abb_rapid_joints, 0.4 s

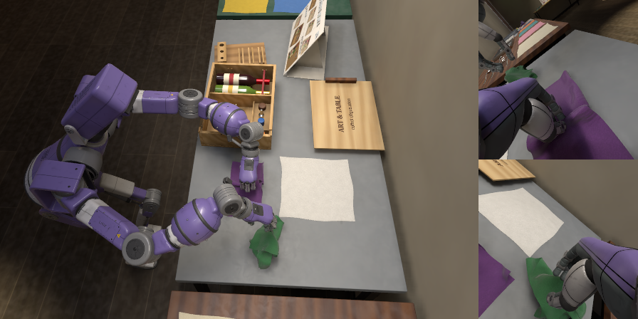R joints 117 35 -60 73 62 -81 23, 689 -201 111, -7 -1 -100, 99 14 -7, 29, tips 15 25 124, 21 69 126, 4 69 125, -13 70 122. L joints 115 14 -71 53 103 -75 -57, 627 -10 19, 0 -1 -100, 1 100 -1, 0, tips 17 -43 122, 22 -57 125, 4 -55 124, -12 -52 122. Torso joints 289. Base. Camera 714 -688 1202, -9 56 -83, 100 9 -4
T_ROB_R: MoveAbsJ [117.0,35.2,-60.0,72.7,61.8,-81.5,23.3], vmax, fine, tool0;
T_ROB_R: g_MoveTo 29.4;
T_ROB_R: Set_thumb [14.9,24.7,124.2];
T_ROB_R: Set_index [21.0,69.2,125.6];
T_ROB_R: Set_middle [4.0,69.0,125.2];
T_ROB_R: Set_ring [-12.8,69.6,121.6];
T_ROB_L: MoveAbsJ [114.6,14.3,-71.2,52.9,103.3,-75.0,-57.0], vmax, fine, tool0;
T_ROB_L: g_MoveTo 0.0;
T_ROB_L: Set_thumb [17.3,-43.4,122.2];
T_ROB_L: Set_index [21.7,-57.3,125.2];
T_ROB_L: Set_middle [4.3,-55.0,124.1];
T_ROB_L: Set_ring [-12.4,-51.6,122.0];
Set_torso [288.8];
Set_base [0.0,0.0,0.0];

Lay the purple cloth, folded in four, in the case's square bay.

T_ROB_R: MoveAbsJ [116.9,35.2,-60.0,72.7,61.8,-81.4,23.3], vmax, fine, tool0;
T_ROB_R: g_MoveTo 29.6;
T_ROB_R: Set_thumb [15.0,24.5,124.2];
T_ROB_R: Set_index [21.0,69.3,125.6];
T_ROB_R: Set_middle [4.0,69.1,125.2];
T_ROB_R: Set_ring [-12.7,69.7,121.6];
T_ROB_L: MoveAbsJ [118.3,14.3,-72.2,53.0,105.2,-76.7,-55.3], vmax, fine, tool0;
T_ROB_L: g_MoveTo 0.5;
T_ROB_L: Set_thumb [17.2,-57.5,116.1];
T_ROB_L: Set_index [20.6,-45.6,120.6];
T_ROB_L: Set_middle [4.5,-51.4,122.5];
T_ROB_L: Set_ring [-12.4,-52.0,122.0];
Set_base [0.1,0.2,0.0];
